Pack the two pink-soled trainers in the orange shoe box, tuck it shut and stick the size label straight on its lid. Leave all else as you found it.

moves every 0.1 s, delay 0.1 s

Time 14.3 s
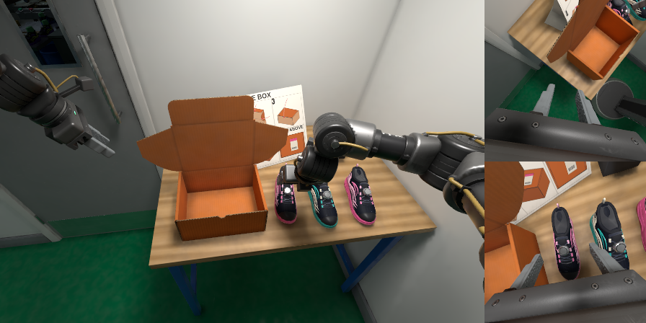C544 R546645373498587548600502499088e606578330 L421598361533591526555505416040e374526285

R499503500499502499500e493499503
Re500501500
hold
R500500500 L500500500
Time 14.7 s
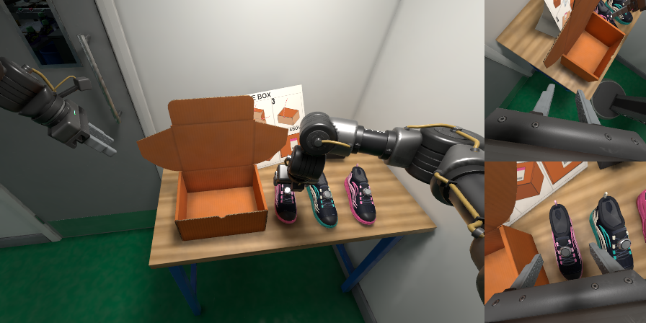C544 R544647374502589546600500495088e601577332 L422599363541588523549500413040e374529287

hold
R500504502
R501518509e499501500
R501532516e497501501
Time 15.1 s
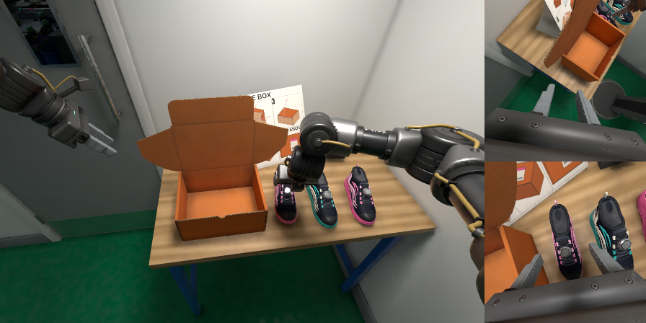C544 R544647374502589546600500495088e601577332 L422599363541588523550500413040e374529286

R501539519500501500500
R501537518
R501533514
R501525510
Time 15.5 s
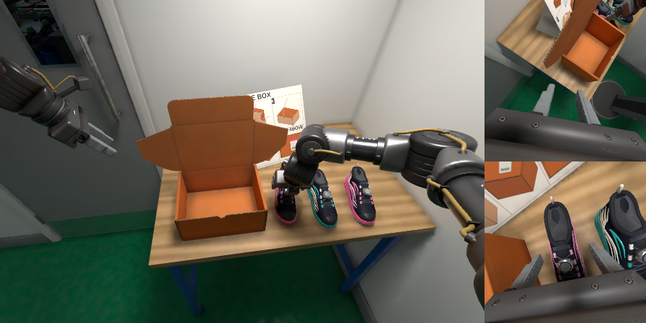C544 R545661380503589545600500494088e599580332 L422599363540588523550500413040e374529286

R500515504
R500505501
hold
R500500500500500500460
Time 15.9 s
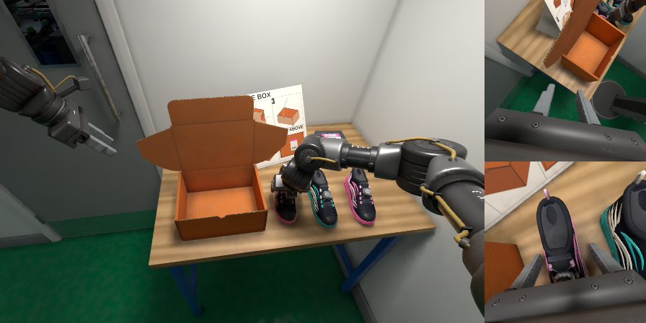C544 R545667383503589545600500494088e598584331 L421599363540588523550500413040e374529286

R500500500500500500460
R500500500500500500460
R500500500500500500460
R500500500500500500460
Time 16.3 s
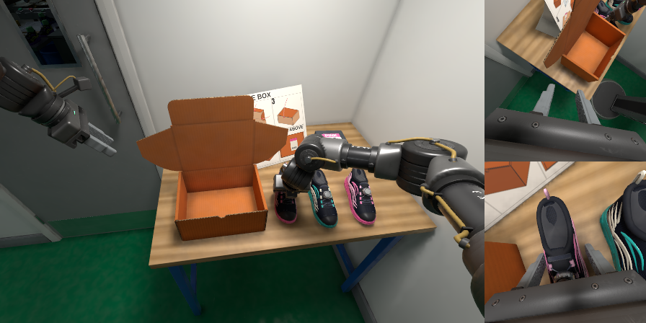C544 R545667383503589545600500494066e598584331 L422599363541588523550500413040e374529286

R500500500500500500490
R500499500500500500490
R500499500500500500490
R500499500500500500490
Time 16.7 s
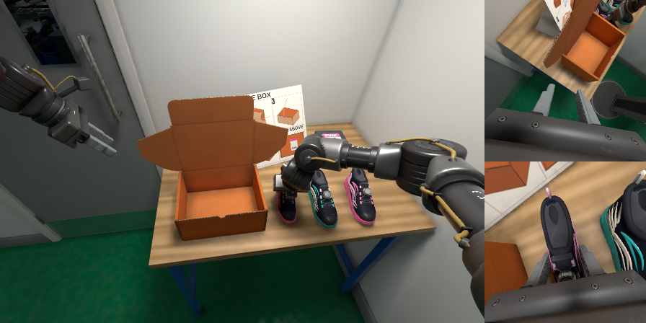C544 R545667383503589545600500494053e598584331 L422599363540588523550500413040e374529286

R500499500500500500490
hold
hold
hold
R500500499
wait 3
R501489493
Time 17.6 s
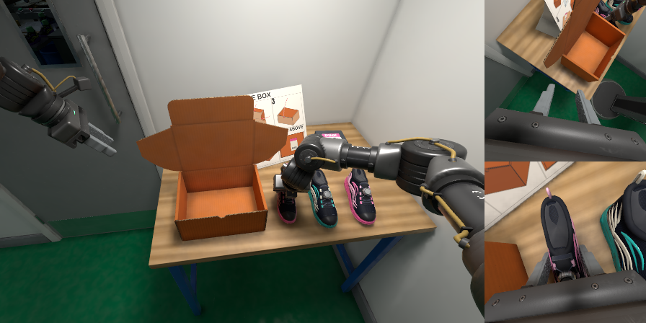C544 R545667383503589545600500494052e598584331 L422599363540588523550500413040e374529286

R502476485
R502460479501497500500
R502451479500494500500e516467503
R500444484500490500500e514449506
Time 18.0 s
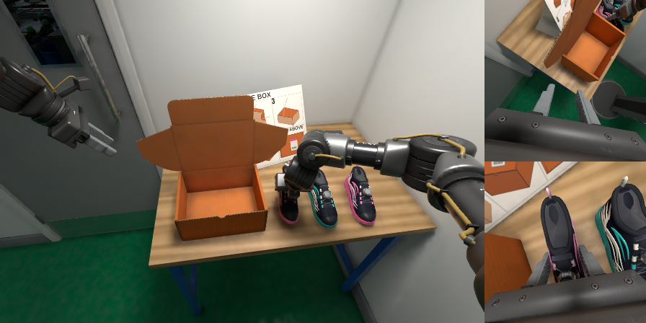C544 R545660378502589546600500495052e601581331 L422599363541588523550500413040e374529286

R498444489500486500500e514438505
R493450492500482500500e511445502
R488460493499480500500e509462498 Le499500499
R482472494499479500500
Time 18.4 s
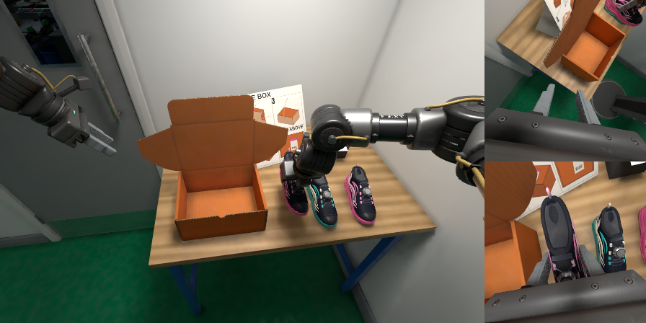C544 R544639374494589546599500512052e606560333 L422598363541588523550500413040e374529286

R477480495500479500500
R475491495500479500500
R473493496500479500500
R473496497500479500500
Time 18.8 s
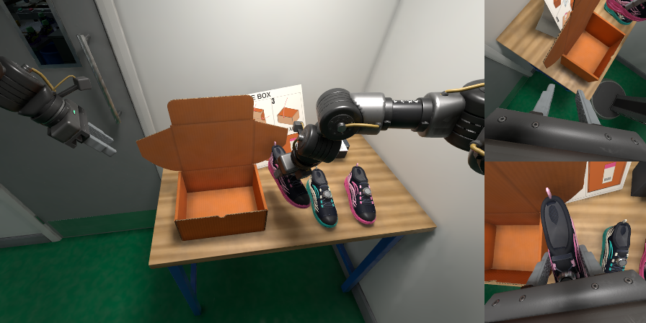C544 R536631371482589542592500539052e607555332 L421599363540588523550500413040e373529286

R472498496500479500500
R472498495500479500500
R472499495500479500500
R472499496500479500500
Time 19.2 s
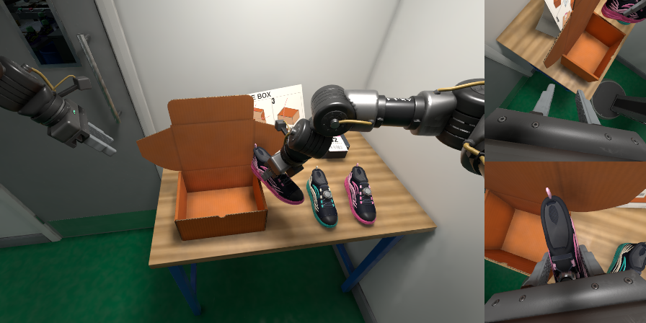C544 R526630370472589535577500563052e604556334 L422598363540588523550500413040e374529286

R471500497501479500500
R471500498501479500500
R470500499501479500500
R470500501502480500500e480498506
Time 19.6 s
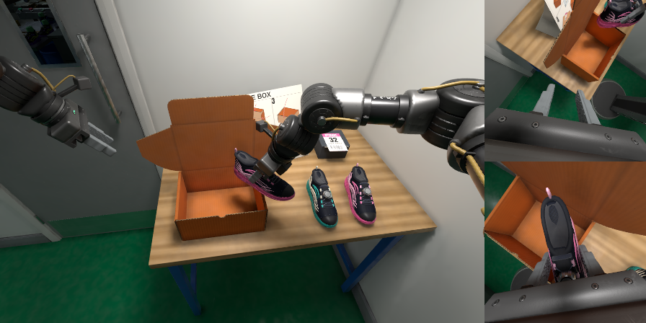C544 R515630369463589527557499582052e598557336 L422599363540588523550500413040e374529286

R469500502503480500500e476497507
R469501504503479500500
R468502506503479499500
R467502508504480499500
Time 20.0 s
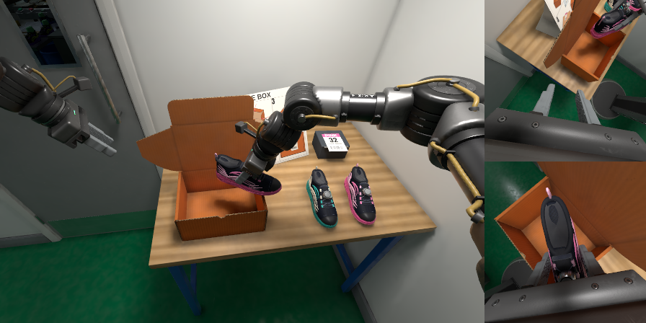C544 R503631370457589518532496595052e589556338 L422599363540588523550500413040e374529286

R467502509505480499500
R467502509505480500500
R467502509505480500500
R473502507504484500500
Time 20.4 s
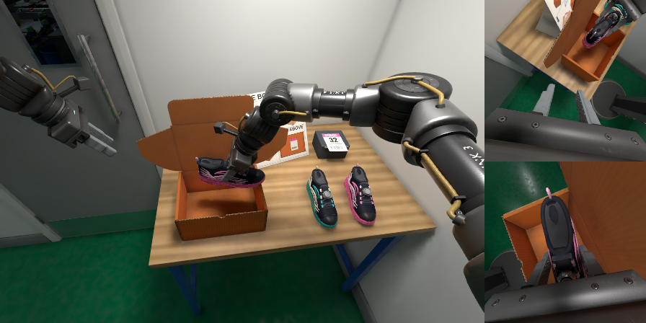C544 R490632373454588510504491599052e576556340 L422599363540588523550500413040e374529286

R480501506503488499500
R489500503502494500500
R496499501
hold
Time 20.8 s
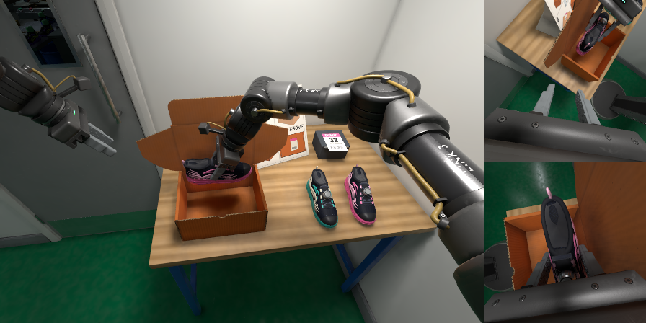C544 R481633375453588506487487598052e566556341 L422599363541588523550500413040e374529286

hold
hold
R500510501501500500500
R500523501502500500500
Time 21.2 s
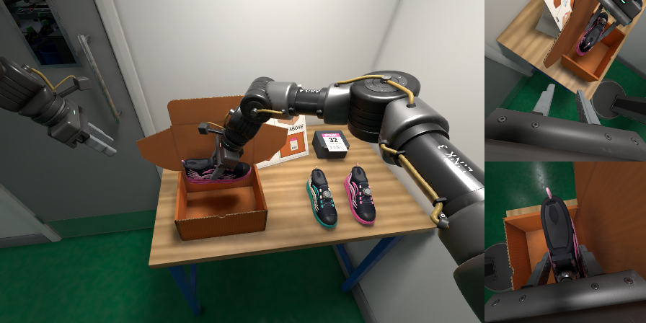C544 R481633375453588506487486598052e566556341 L421599363540588523550500413040e373529286

R500536501503500500500
R500542502
R500546501
R500546500501500500500
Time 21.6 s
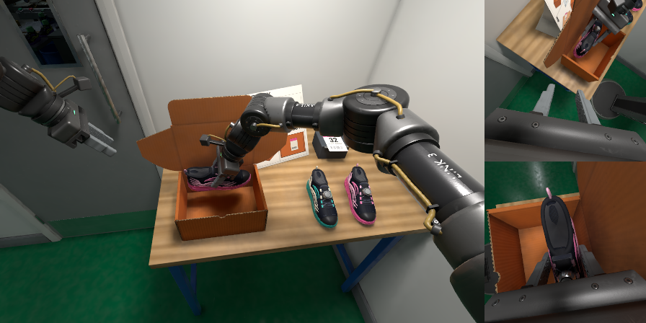C544 R481645376453588509487483598052e565563340 L422599363540588523550500413040e374529286

R500540499
R501533500
R500523500
R501516500500500500518
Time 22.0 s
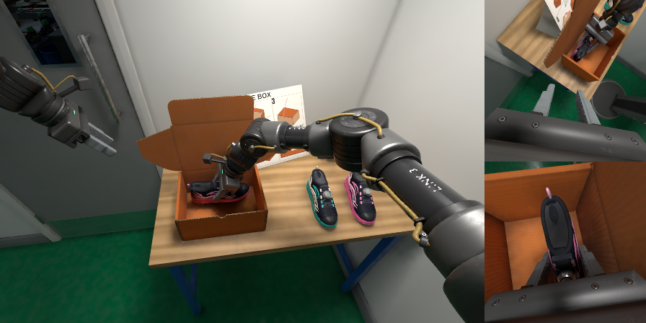C544 R481661376453588509487483598052e562574339 L422599363541588523550500413040e374529286

R500507500
hold
R500500499
hold
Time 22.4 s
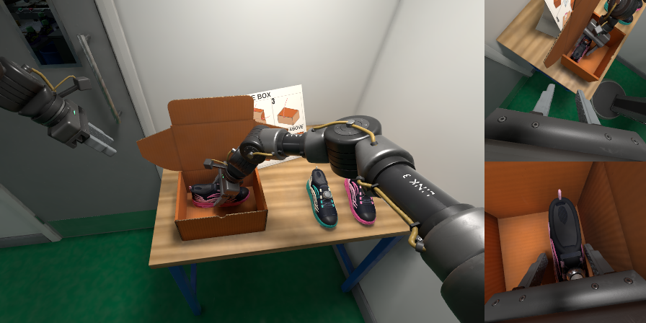C544 R481665376453588509487483598070e560577338 L422599363540588523550500413040e374529286

R501500500
hold
hold
R503487499
R506473497
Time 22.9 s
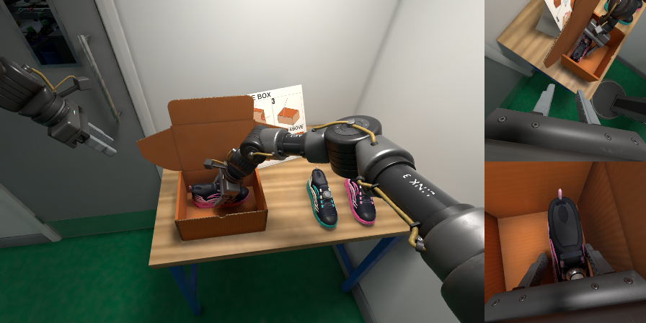C544 R481665376453588509487483598070e560577338 L422599363541588523550500413040e374529286

R511457496499502501500
R516451493498504501500
R527452492495508502500
R536459490492513502500
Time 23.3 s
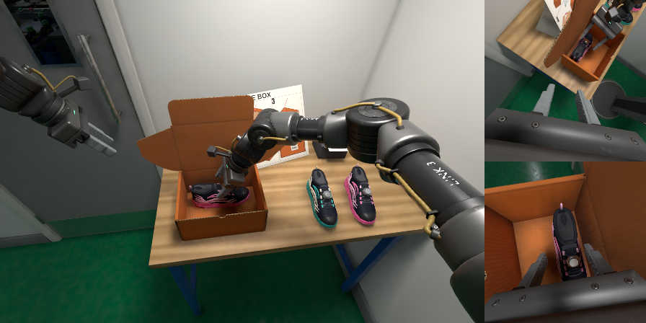C544 R486649374453587510490484598070e569568340 L422599363541588523550500413040e374529286

R544468490490517503500
R546472491491518503518 L501500500
R548480492492519503500
R550485494494520502500
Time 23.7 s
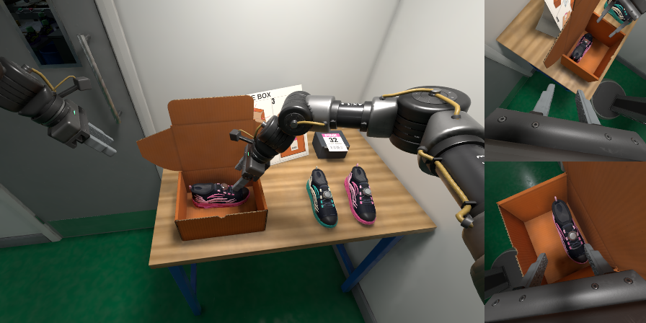C544 R502637371451587511512495599070e588561338 L422599363541588523550500413040e374529286

R552492497496521501500e548495484
R552496499498521501500e547496481
R553500500499521500500
R553502500499521500500
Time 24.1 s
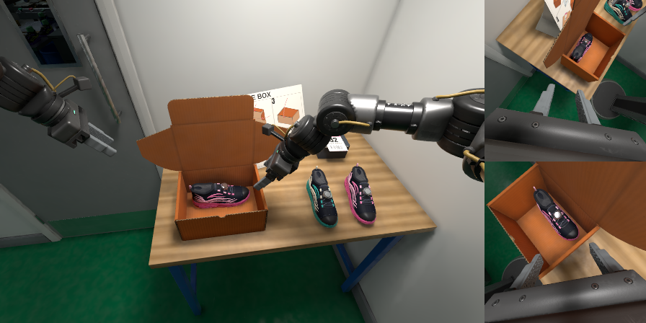C544 R522634370454586520539500592088e607560332 L422599363541588523550500413040e374529286

R553503500500521500500
R553502500500521500500
R554503500500521500500
R554503500500521500500
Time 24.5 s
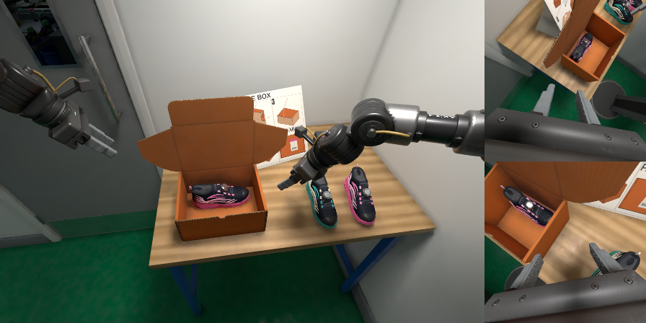C544 R543635370461586532564500577088e622561323 L422600363541588523550500413040e374529286

R554503500500521500500
R555502500500521500500
R554502500500521500500e524495475
R554503500500521499500
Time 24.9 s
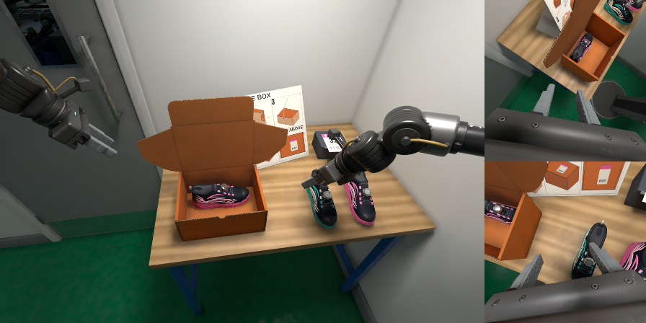C544 R564636370471586542582500557088e635561313 L422599363541588523550500413040e373529286

R553504500500520499500
R554506500500520500500
R553510502500521500500
R553513504501521500500
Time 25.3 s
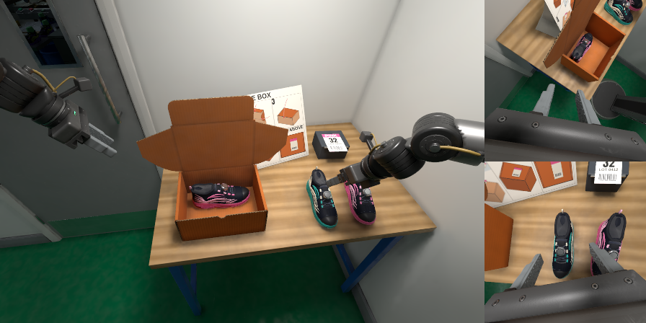C544 R585638370484586548595500532088e643560303 L422599363541588523550500413040e374529286

R551517505502521500500
R550519506502520500500
R541518505502517500500
R531514504502513500500
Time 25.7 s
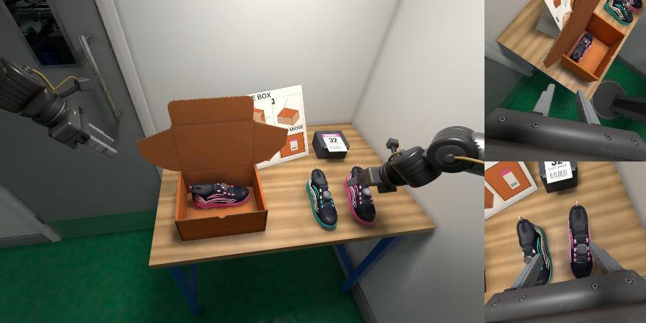C544 R604644372497585552600500505088e648562296 L422599363541588523550500413040e374529287

R517507502501507500500
hold
hold
hold
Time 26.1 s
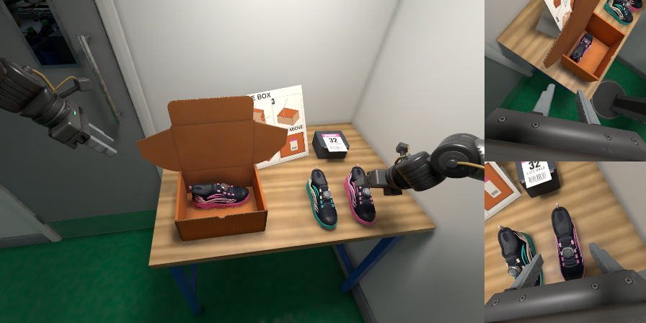C544 R610647373502585553600500496088e649564294 L422599363540588523550500413040e373529286

hold
R500516509
R501531516e489510516
R502541520
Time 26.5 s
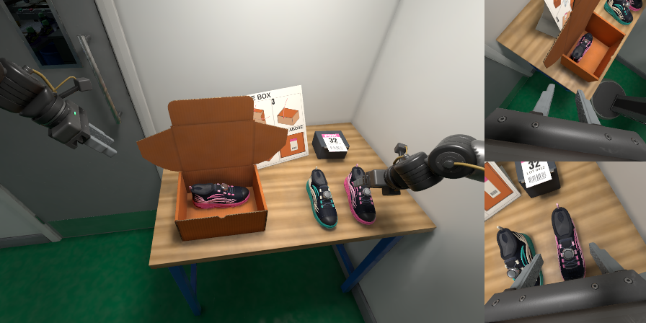C544 R610650375502585553600500496088e649564295 L422599363540588523550500413040e374529287

R502537519
R501534514
R501528510
R500517505
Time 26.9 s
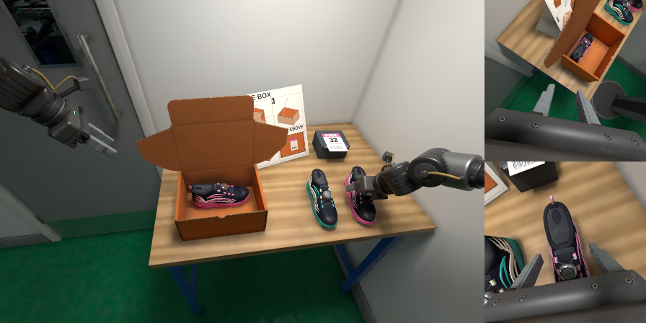C544 R611664381502585553600500496088e643570302 L422599363540588523550500413040e374529286

hold
hold
R500500500500501500460
R500500500500501500460
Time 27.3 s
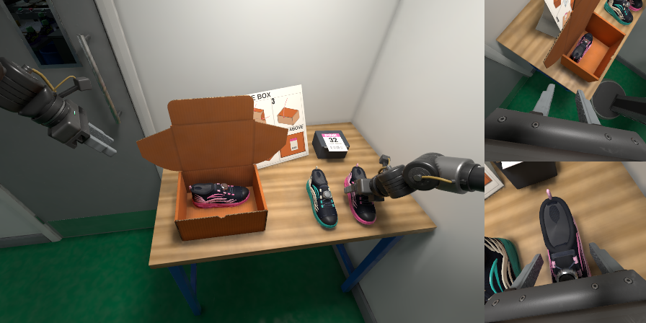C544 R611667382502585553600500496088e641573304 L422599363540588523550500413040e374529286

R500500500500500500460
R500499500500500500460
R500500500500500500460
R500500500500500500490
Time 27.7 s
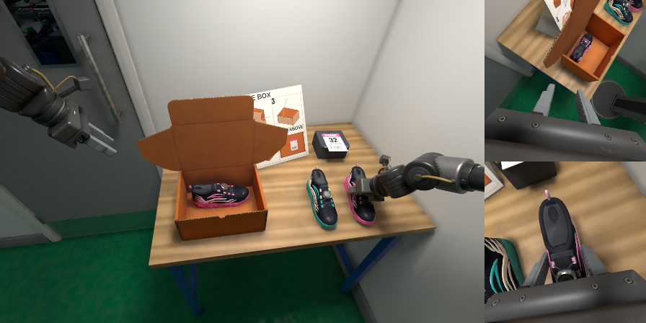C544 R611667382502585553600500496057e641573304 L422599363540588523550500413040e374529287

R500500500500500500490
R500500501500500500490
R500500501501500500490
R500500501501500500490
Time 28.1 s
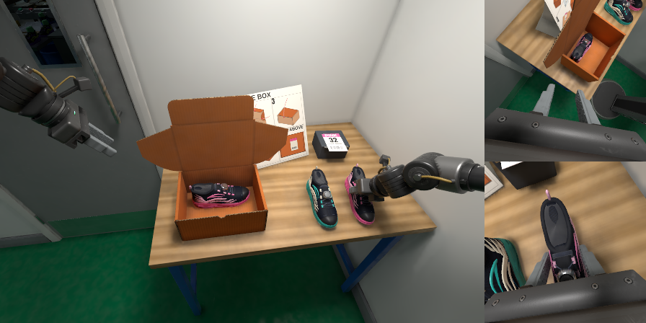C544 R611667382502585553600500496054e641573304 L422599363540588523550500413040e374529287

hold
hold
hold
R500500500500500500490
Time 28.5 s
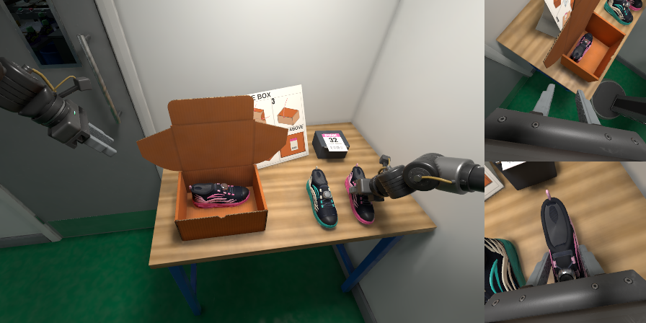C544 R611667382502585553600500496052e641573304 L422599363540588523550500413040e374529286

R500500500500500500490
R500500500500500500490
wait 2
R500487497
R499473495
R494457495500497500500
R487449495500493500500
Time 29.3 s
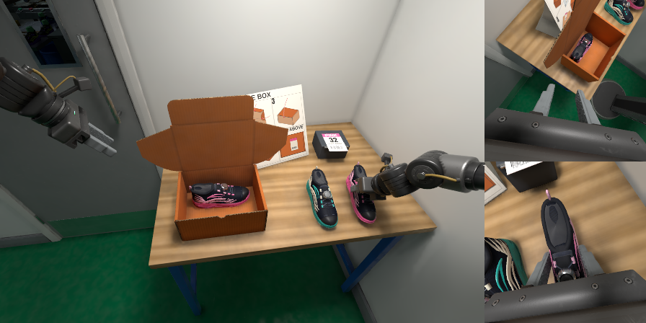C544 R611663381502585553600500496051e643570302 L422599363540588523550500413040e373529286

R479445497500489500500
R473447499500487500500
R466453500499485500500e497480506
R459460499499483500500e494483510
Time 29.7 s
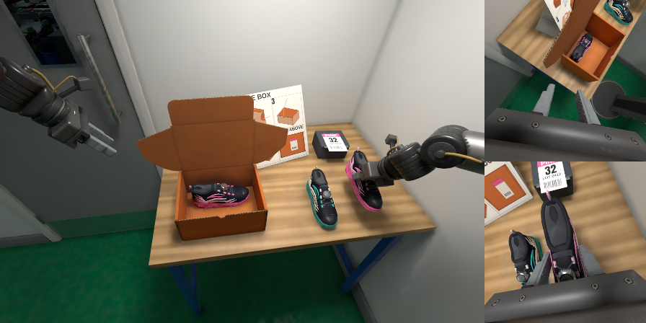C544 R604643380496584553600500508051e646563299 L422599363540588523550500413040e374529287

R450471496500482500500e491487514
R444482493500482500500
R440491492500481500500
R440496492500481500500
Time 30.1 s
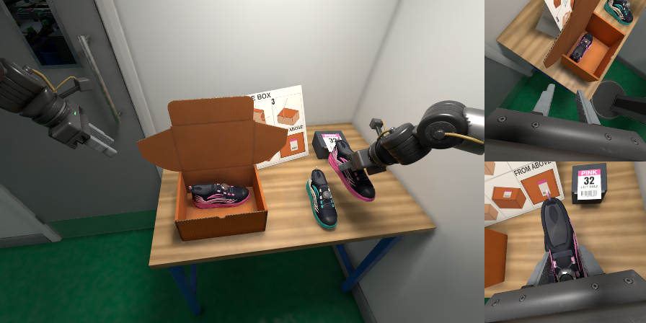C544 R586632379484585551595500530051e643558304 L422599363540588523550500413040e374529287

R440499492500482500500
R440499491500483500500
R440499491500482500500e474500526
R441499490500482500500e472497526
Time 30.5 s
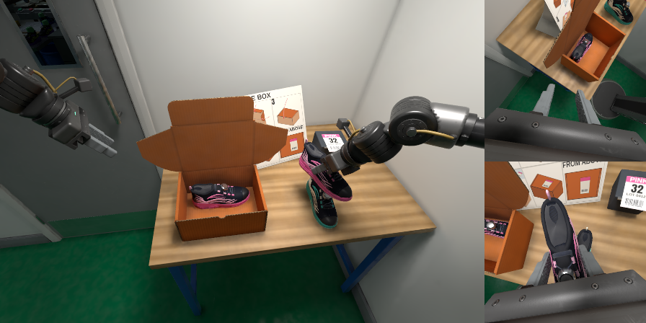C544 R563631376473585545585500552051e634559314 L422600363540588523550500413040e373529286

R441499491500482500500
R441499491500483500500
R440498491500482501500
R441499490500482501500
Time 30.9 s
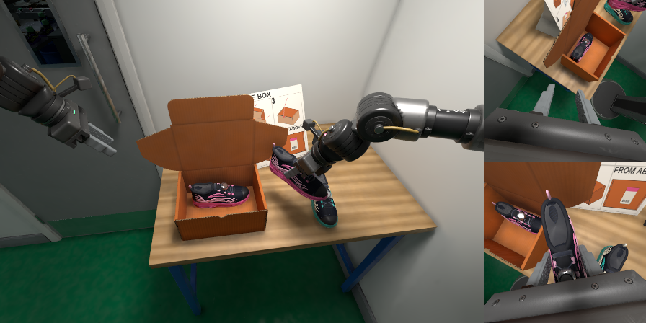C544 R540630372463585538571500571051e622558324 L422599363541588523550500413040e374529286

R442499489500482500500
R444500489500481500500
R448500489499480500500e461500517
R452501488499479501500e464500514
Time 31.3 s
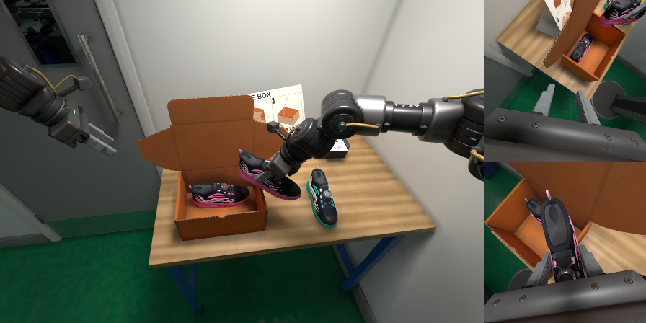C544 R518630369455585527551500586051e607559332 L422599363540588523550500413040e374529286

R458501488499479501500e465498513
R462503487498480501500
R465502488498480501500
R467502488498479500500
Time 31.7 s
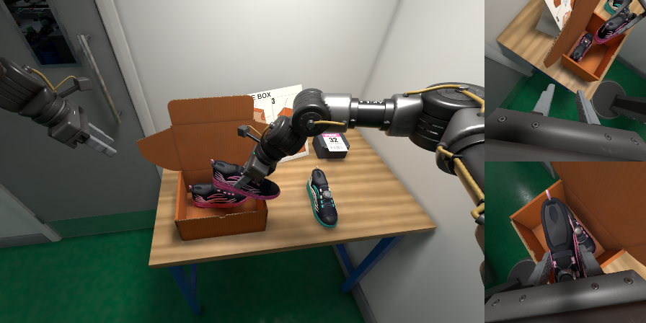C544 R501631364449585512526502597051e594559337 L422599363540588523550500413040e374529286

R469502488498479500500
R470502488498480500500
R475502490499484501500
R482501492499488501500
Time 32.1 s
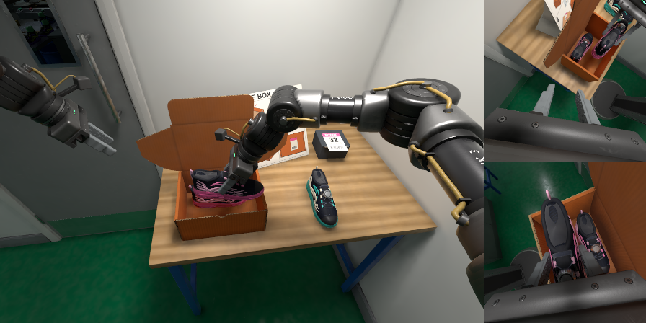C544 R488632360448585495498505600051e581558340 L422598363540588523550500413040e374529286

R491500496500493500500
R497499498500497500500
hold
hold
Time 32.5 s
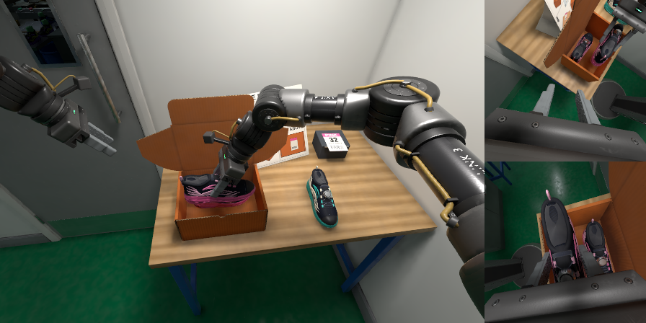C544 R483633358448585488486505599051e575558340 L422598363541588523550500413040e374529286

R500511500
R500523500499500500500
R500537500
R500543501499500500500
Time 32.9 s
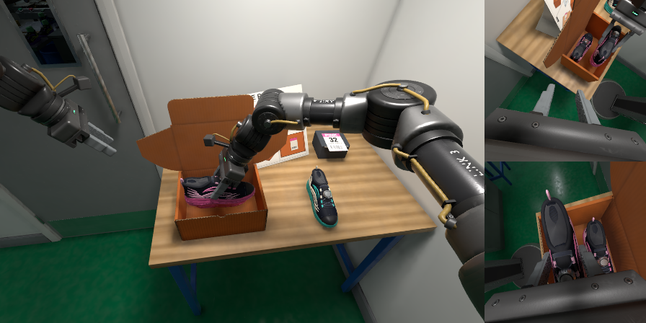C544 R483636358448585488486506599051e574561341 L422598363541588523550500413040e374529287

R500547500
R500546500
R500541499
R500533500
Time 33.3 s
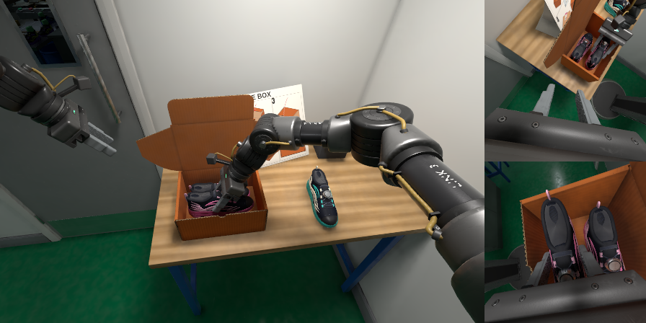C544 R483654358448585487486507599051e571572339 L422598363540588523550500413040e374529286

R501524500
R501515500500500500516
R500507499
R500503499
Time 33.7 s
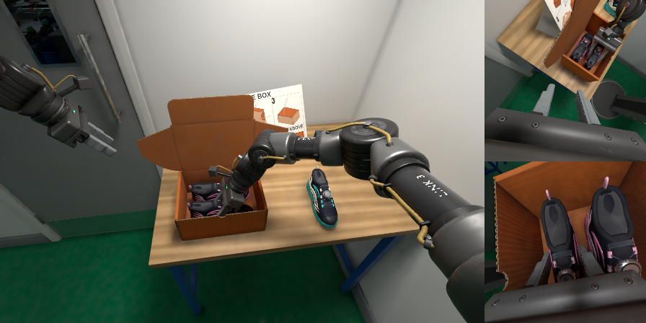C544 R483664358448584487486507599051e568578338 L422598363540588523550500413040e374529286

R500500500
hold
hold
hold
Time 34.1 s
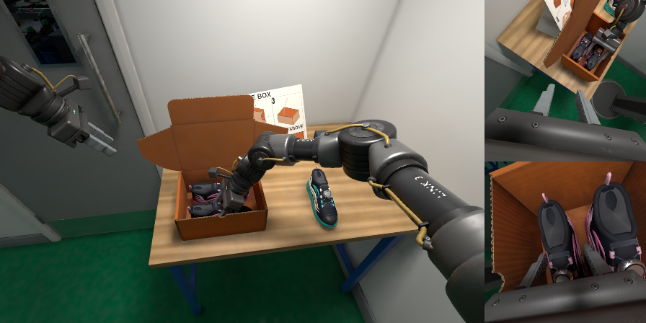C544 R483665358448584487486507599067e568579338 L422598363541588523550500413040e374529286

hold
R502487500
R505473501
R509457503
R513451503500500499473
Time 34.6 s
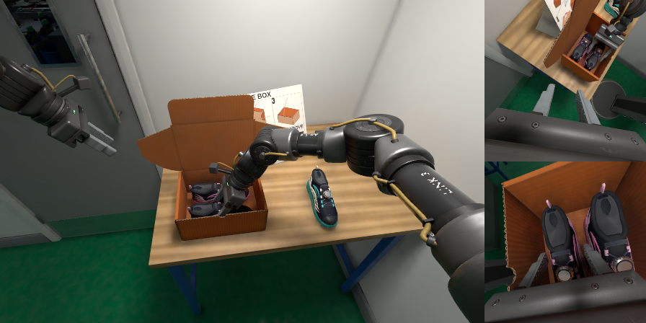C544 R484659358448585487486507599067e570576338 L422599363541588523550500413040e374529286

R519449506501501499500
R526451508502501498500
R532454510503501497500
R535457510504501497500
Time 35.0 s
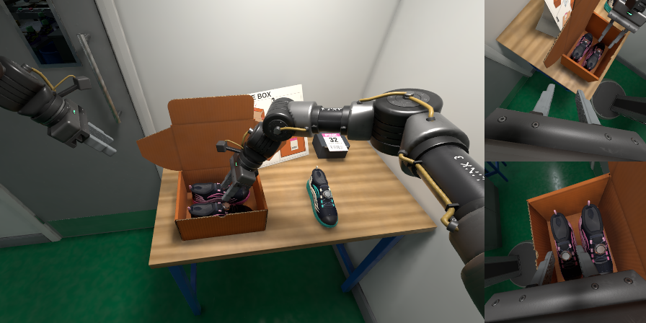C544 R493640361450586490488505599040e579563340 L422598363541588523550500413040e374529286

R537459512503501497500 L501501504500502500500
R539461514503501497500 L502502508500505501500
R540463516 L504504513500507502500
R542465518501501498500 L505506516499508502500
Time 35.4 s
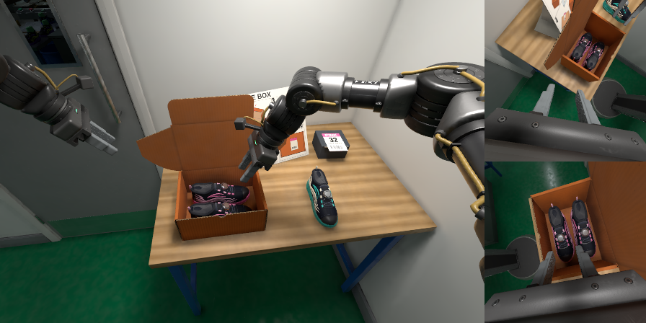C544 R507624366453588495489500599040e590551338 L422599365541589522546500411040e375529288

R543468518e522473490 L505506518499509502500
R543469519500500498500 L505506518499509502500
R543469520 L504505517500509502500
R543470521500500498500 L504506517500509502500
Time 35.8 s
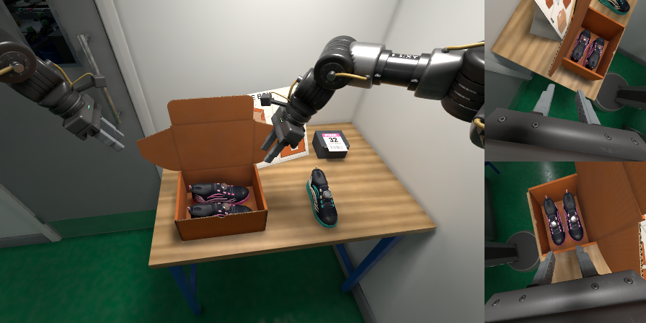C544 R523612372454589495490500599040e600541334 L424602371541590515535500406040e384529296

R541473525500500498500 L504506517500510502500
R537479531500499497500 L505506518499510502500
R527492540500498496500 L504506518499509502500
R516505547500498496500 L503506518499508502500
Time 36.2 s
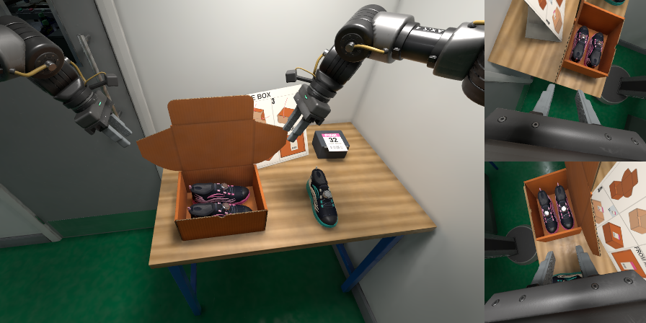C544 R539602383457590495489500599040e602533332 L425604378540591509523500403040e396530304

R505512543501498496500 L502506515500507502500
R500511533501498496500 L501504511500506502500
R499506518 L501501506
R499502507
